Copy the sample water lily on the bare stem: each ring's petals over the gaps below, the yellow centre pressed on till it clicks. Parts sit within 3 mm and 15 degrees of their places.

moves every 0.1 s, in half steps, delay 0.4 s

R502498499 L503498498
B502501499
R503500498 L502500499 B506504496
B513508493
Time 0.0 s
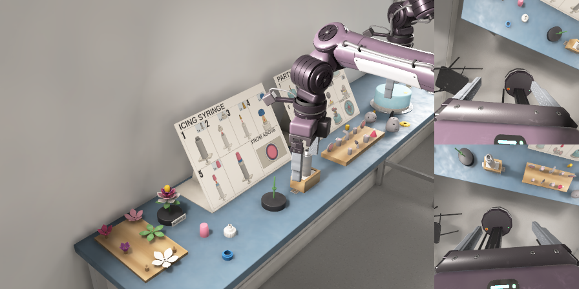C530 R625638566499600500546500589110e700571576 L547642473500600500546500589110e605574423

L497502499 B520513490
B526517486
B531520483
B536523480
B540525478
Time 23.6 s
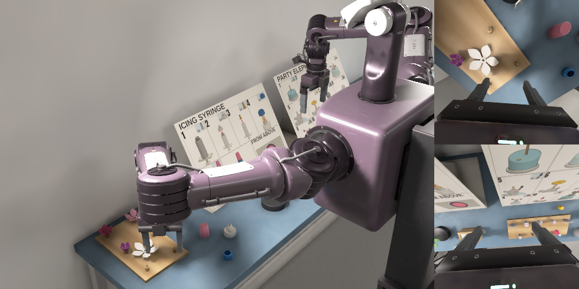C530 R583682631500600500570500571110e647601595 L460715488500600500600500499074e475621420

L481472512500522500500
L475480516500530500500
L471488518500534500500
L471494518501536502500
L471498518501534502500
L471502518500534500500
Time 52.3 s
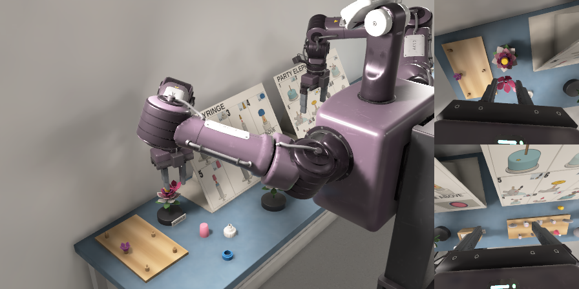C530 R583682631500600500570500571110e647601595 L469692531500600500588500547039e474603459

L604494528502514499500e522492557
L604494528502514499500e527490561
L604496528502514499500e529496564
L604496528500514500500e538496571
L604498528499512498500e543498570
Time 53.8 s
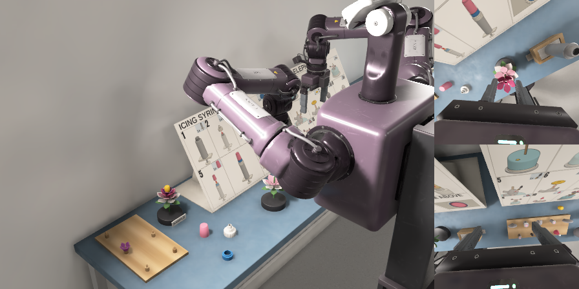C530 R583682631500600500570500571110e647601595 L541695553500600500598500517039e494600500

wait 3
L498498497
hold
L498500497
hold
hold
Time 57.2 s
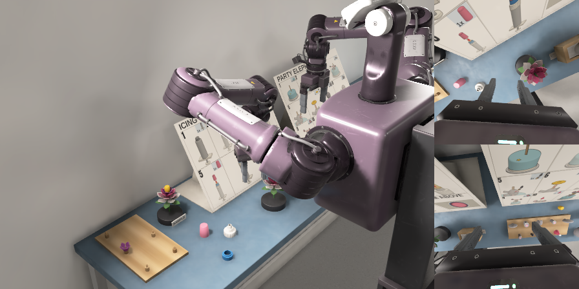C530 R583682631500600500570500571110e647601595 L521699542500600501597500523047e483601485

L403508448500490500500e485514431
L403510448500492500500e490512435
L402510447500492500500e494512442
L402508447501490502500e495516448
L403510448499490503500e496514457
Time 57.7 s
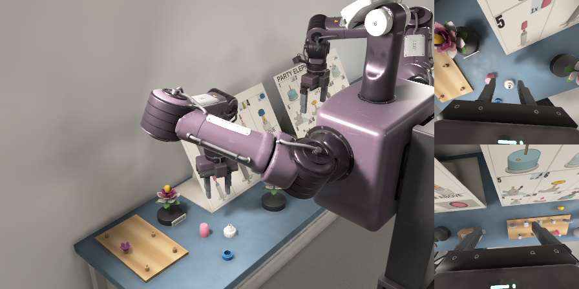C530 R583682631500600500570500571110e647601595 L494702529500600500595500531047e474604462

L402510447498492501500e498512468
L403510448500492500500e498520471
L403510448501490502500e497528476
L404512447499490503500
L410514453498492501500
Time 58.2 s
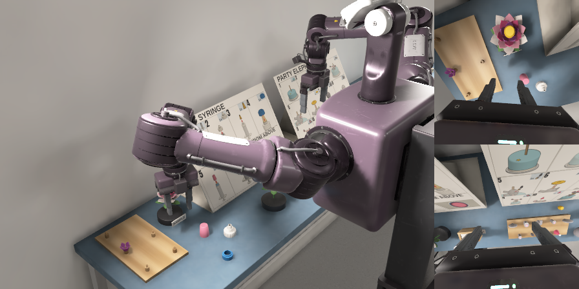C530 R583682631500600500570500571110e647601595 L467704515500600501592499539047e472608445

L423518457500494500500e493524504
L448524471501496502500e493526504
L473526484
L491518494
L499510498
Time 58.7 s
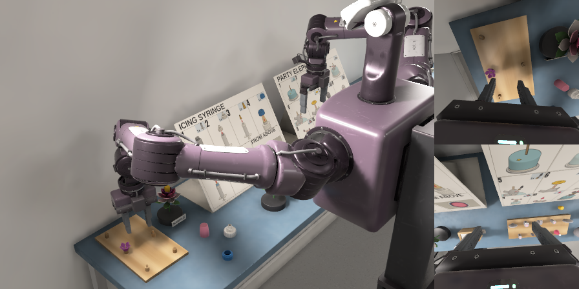C530 R583682631500600500570500571110e647601595 L440708501501600500589499546047e471613439

L503504501500498500500
L504502500
hold
hold
hold
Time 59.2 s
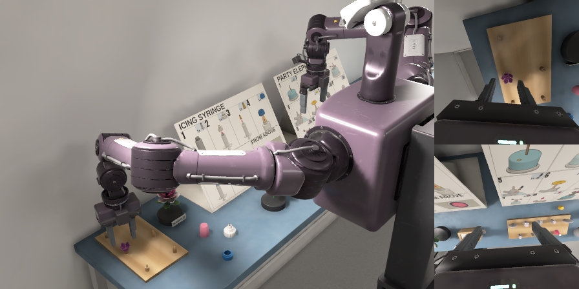C530 R583682631500600500570500571110e647601595 L431714497500600501588500548047e470617439

hold
hold
L503498501
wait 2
L503498498
hold
L502500499500500500492
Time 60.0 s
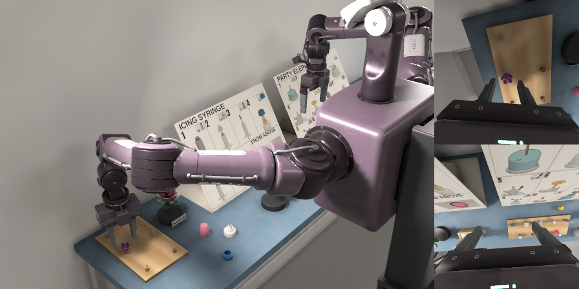C530 R583682631500600500570500571110e647601595 L432714498500600501587499549047e470618439

L500512500
L500522500498502501500e496518512
L502522499e495524508
L501516497e497514507
L501508497
L502502499
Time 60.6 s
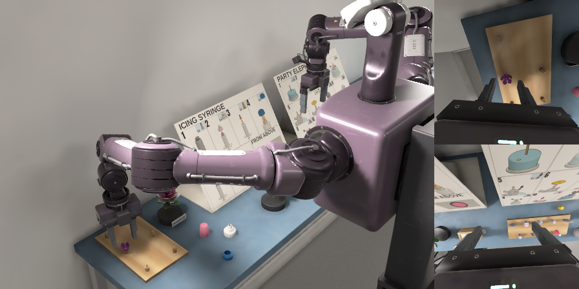C530 R583682631500600500570500571110e647601595 L432715498501600500587499549047e470618440

L502500499
L502500499
hold
hold
L502498499501500502486
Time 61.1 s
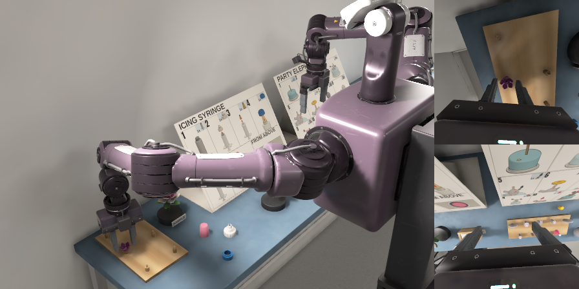C530 R583682631500600500570500571110e647601595 L432720498500600500588500548039e470621440

hold
hold
hold
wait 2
L503490498500500500496
L503474498
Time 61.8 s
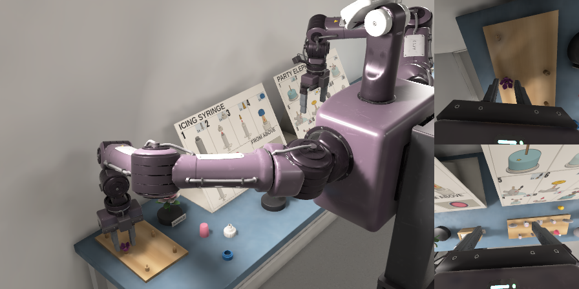C530 R583682631500600500570500571110e647601595 L432720498499600500588501548029e470621440

L512456504500502500500
L533440514
L557442525499504498500
L578456536499506498500e503478508
L589470543500508500500
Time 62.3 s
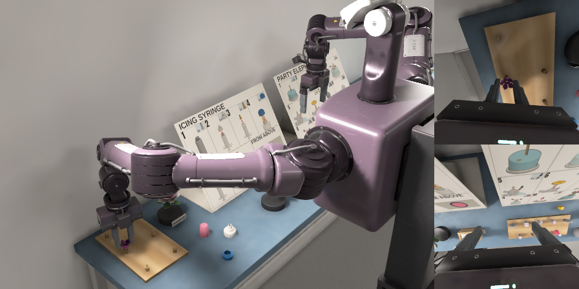C530 R583682631500600500570500571110e647601595 L432716498499600500588501548028e470621439

L593480545500508500500
L596484546499508498500
L594486547501510497500e499478539
L594486547502510499500e502468548
L596484546500508500500e503472553
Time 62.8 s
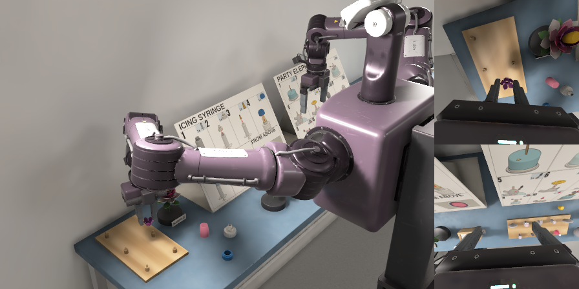C530 R583682631500600500570500571110e647601595 L451704507499600500590501543028e471615438

L596484546500508500500e502482556
L594484547502508499500e508478564
L593486545501508497500e514466567
L593486545501508497500e518472572
L592484543500508500500e519484574
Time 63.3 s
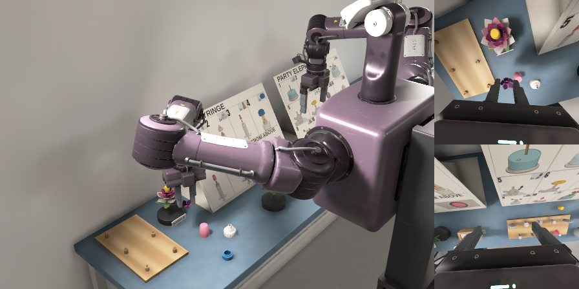C530 R583682631500600500570500571110e647601595 L477700520499600500594501535028e471610448

L595484544500508500500e522486576
L595486544502508499500
L593486545502508499500
L592484543500508500500
L593486545500508500500e545492578
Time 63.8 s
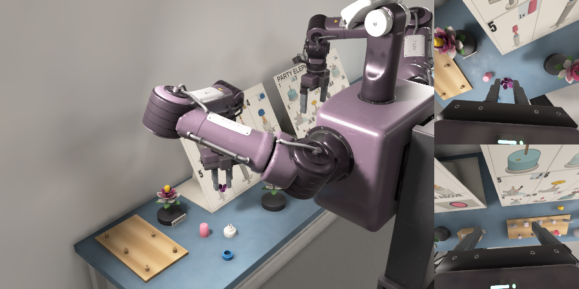C530 R583682631500600500570500571110e647601595 L503696533499600500596501528028e475603467

L589490543502508499500e548494571
L579496537502508499500e544500562
L559504526502506499500e536506548
L536514515
L515516505
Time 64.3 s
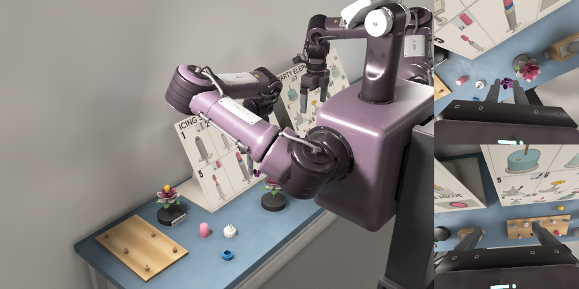C530 R583682631500600500570500571110e647601595 L529693546499600500598501521028e485600488

L503512498
L501506497500502500500
L501502497
L501500497500500500500
hold
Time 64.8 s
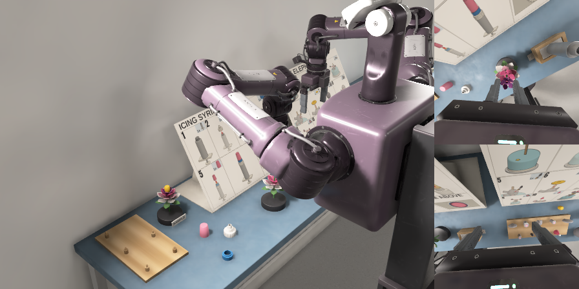C530 R583682631500600500570500571110e647601595 L540695552500600500599500517028e493601499

hold
hold
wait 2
L498500497
hold
hold
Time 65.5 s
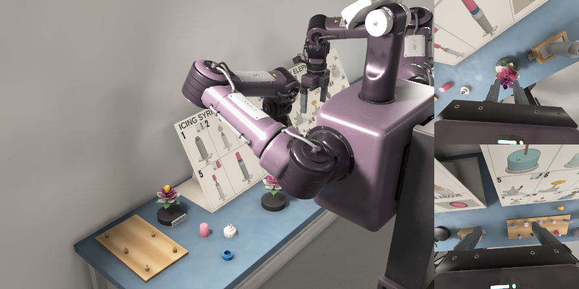C530 R583682631500600500570500571110e647601595 L540696552500600500599500517028e493602500

L500498496
hold
L501500497
L501508497
L501518497
L499522498
L499522498
L500516496
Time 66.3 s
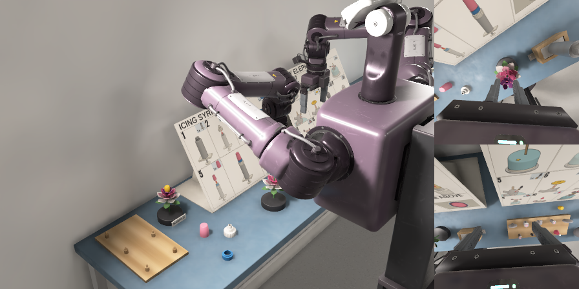C530 R583682631500600500570500571110e647601595 L540697552500600500599500517028e493602499

L500506496
L500502496
hold
hold
hold
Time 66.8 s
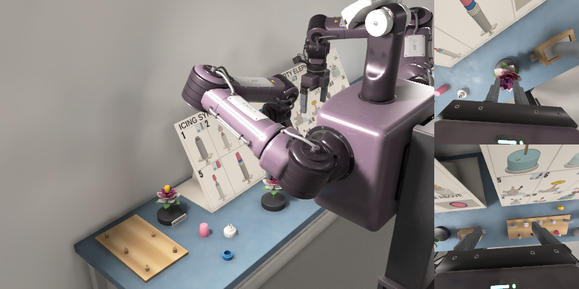C530 R583682631500600500570500571110e647601595 L540702552500600500599500517028e493605501

R512506507500500500460 L500498496500500500510
R525514520500500500460 L500498496500500500508
R542526535500500500460
R556534547e509516503
R566540555502498499460
R570540562502498499460e510532508
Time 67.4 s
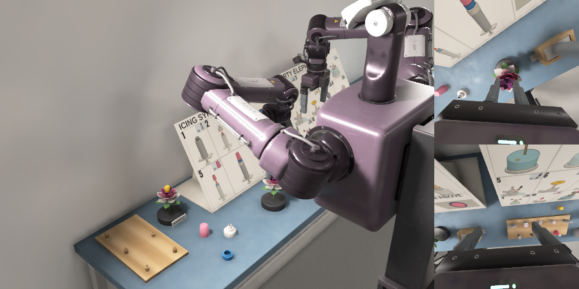C530 R584682632500600500570500571110e647601595 L540702552500600500599500517028e493605501

R573540565502500499460e505540511
R574536564e500538512 L499496498
R575532566e491532513 L499480498
R574528564e481526515 L496462493
R572534561e470526517 L479448478
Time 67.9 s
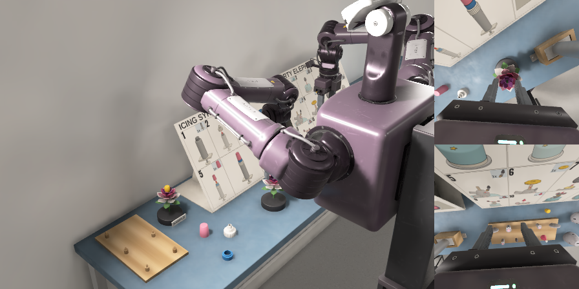C530 R599692646500600500569500572054e652608596 L540702552500600500599500517036e493605501

R567544557e461534520 L457442459
R546556539e460540519 L438456440e462470427
R525562520e466540514 L424478430e466466413
R510550508e476536511 L418492424e466476406
R502532499e484526505 L417494423e466494406
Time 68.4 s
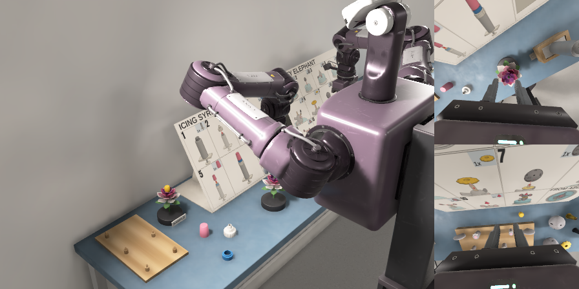C530 R620703665500600499570500572029e650616599 L538695550500600500599500517036e491601497

R500518496e489516505 L420496423e467506405
R501508494 L421496425e475510405
L423498428e482514409
R501500497 L430498435e489516419
L448498452
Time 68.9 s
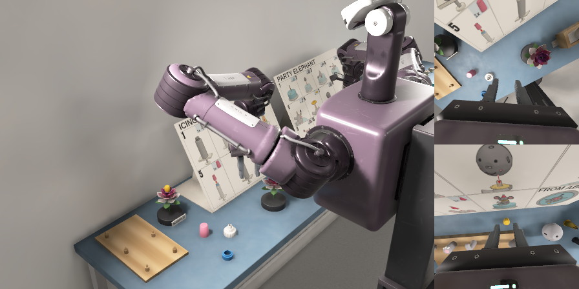C530 R627717672500600500569500572029e644625602 L517688532500600501599500517036e480595471

L468498468
R501498497 L485498484
hold
hold
hold
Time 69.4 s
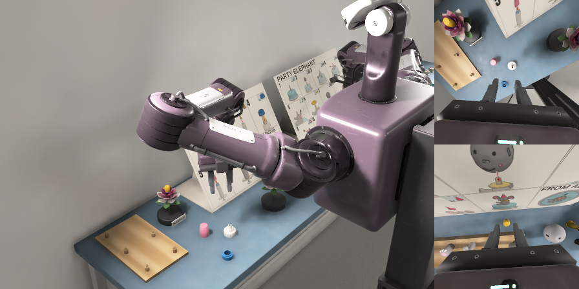C530 R627718671500600500569500572029e644626602 L498688515500600501599499517036e475599446

hold
L500500496
R500496496
R500496496
hold
hold
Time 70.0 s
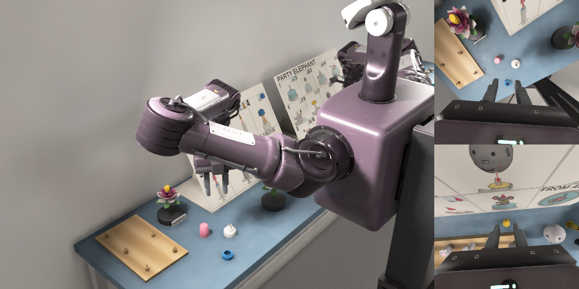C530 R627719672500600500570500572029e644626602 L496688513500600500599500517036e475599444

R500510496
R501522494
R501524494
R500520496
R500512496
hold
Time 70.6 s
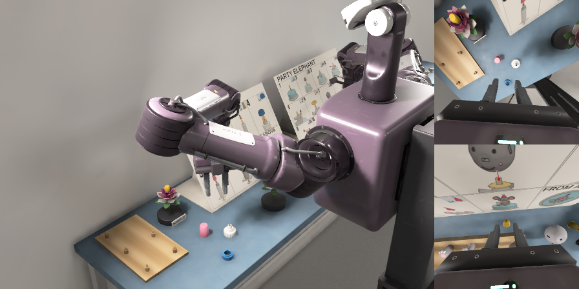C530 R627720671500600500570500572029e644626602 L496688513500600500599500517036e475599444

R501498497
hold
hold
hold
hold
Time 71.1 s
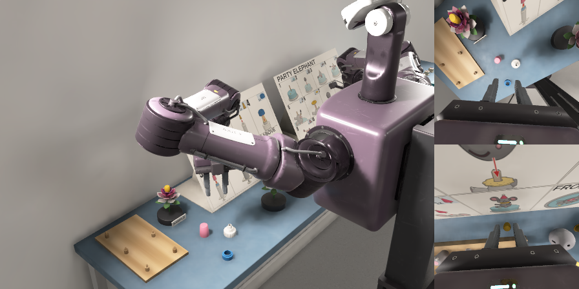C530 R627724671500600500570500572029e644629602 L496688513500600500599500517036e475599444

R501498494500500500471
hold
hold
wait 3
R501486497
R501470497
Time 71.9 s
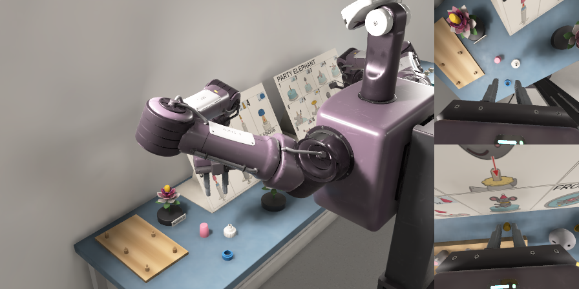C530 R627725671500600500569500572016e644629602 L496688513500600500599500517036e475599444

R497446495
R495422492
R480416477
R458426453
R439448435
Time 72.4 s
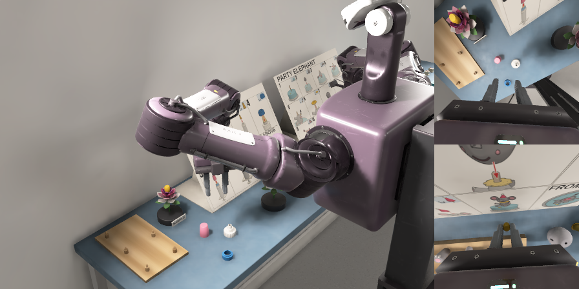C530 R628722671500600500570500572015e644628602 L496688513500600500599500517036e475599444

R428470425e518486491
R423484421
R422490419
R420490420
R422492422
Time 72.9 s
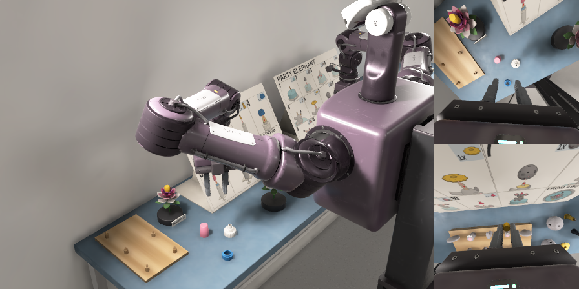C530 R619703663500600501569499572015e653621598 L496688513500600500599500517036e475600444

R422492419e472478508
R424492418e468474509
R425488417498498501500e463478509
R427490416498496501500e456474509
R431490414498492501500e455472508
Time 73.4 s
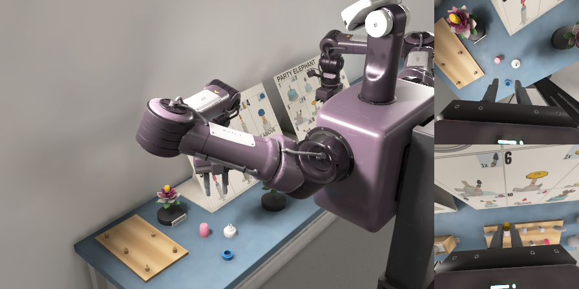C530 R597700642501600501570499572015e654620598 L496688513500600500599500517036e475600444

R436490411498490501500e455478508
R439488408500488500500e450482508
R441488407500486500500e443472503
R444488405498482501500e440466498
R448486405498480501500e441470497
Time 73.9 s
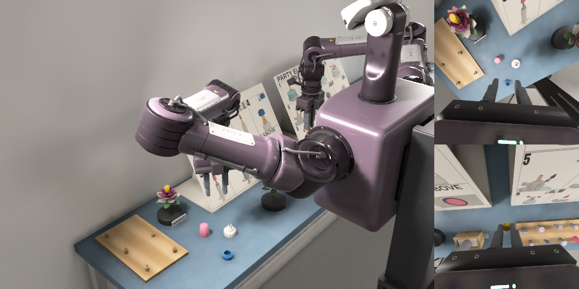C530 R576698620501600500567500574015e645612600 L496688513500600500599500517036e475600444

R454486402500478500500e437478498
R455488400500476500500e433482495
R455488400498476501500e430482490
R455486400498476501500e426482485
R456488402498476501500e423482480
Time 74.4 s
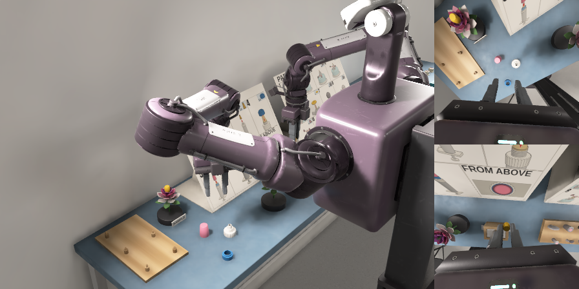C530 R560695594501600500555500583015e631605600 L496688513500600500599500517036e475599444

R457492404498476501500
R464498414500478500500
R471508433500484500500
R482514457498490501500
R494516483
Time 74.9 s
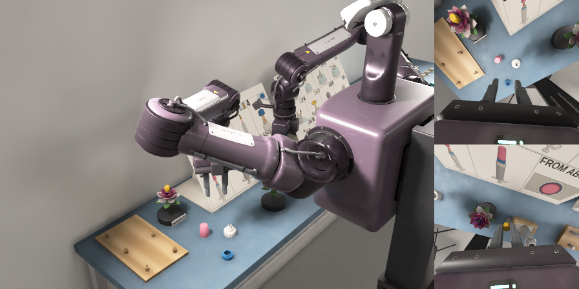C530 R547692567500600500535500594015e611599597 L496688513500600500599500517036e475600444

R502512496
R504506500
R503502501
hold
R502500499
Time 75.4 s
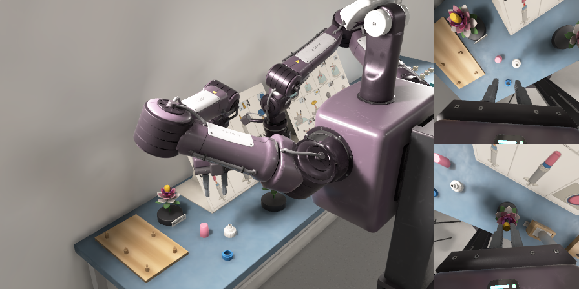C530 R540694552501600500522500597015e596600592 L495688513500600500599500517036e475599444

hold
hold
hold
hold
R506500501
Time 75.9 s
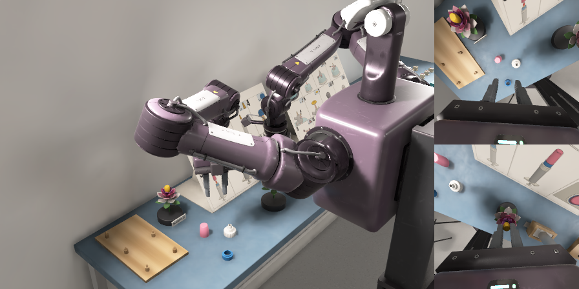C530 R540695552500600500522500597015e596600593 L496688513500600500599500517036e475599444

R507500503
hold
R503500501
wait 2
R504506500
R504514500
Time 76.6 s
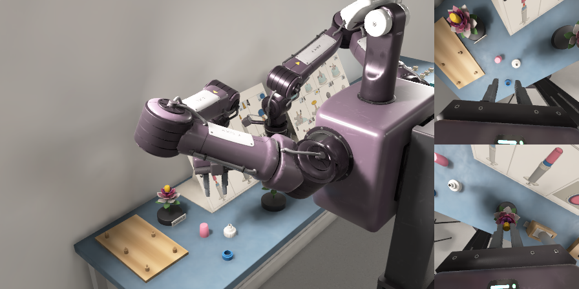C530 R540696552500600500522500597015e597601593 L496688513500600500599500517036e475599444

R503518498501500502500
R502516499
R504514500
R503512501e493502497
R503512501
R503518501
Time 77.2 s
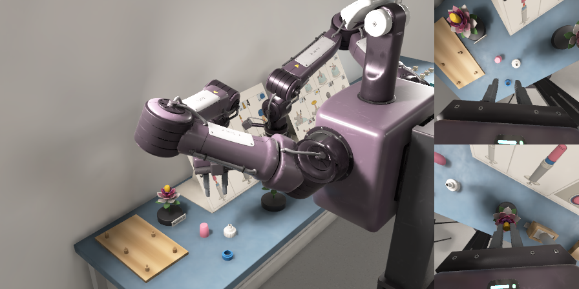C530 R540698552500600500522500597015e596602593 L496688513500600500599500517036e475600444

hold
hold
hold
R503510501
R503506501
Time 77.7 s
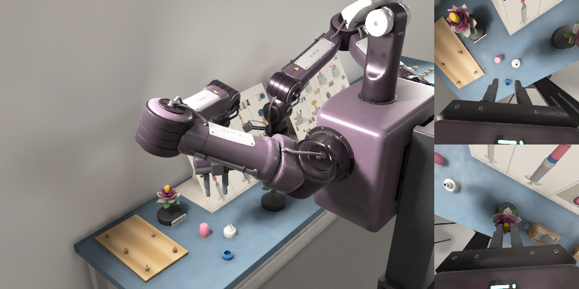C530 R540700552499600500522500597015e595602593 L496688512500600500599500517036e475599444

R503500501
R503496501
R503494501
hold
hold
hold
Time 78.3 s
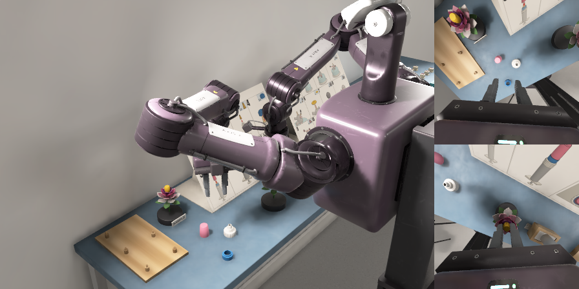C530 R540700552500600500522500597015e595603593 L496688513500600500599500517036e475600444

R503494498500500500533
hold
hold
hold
hold
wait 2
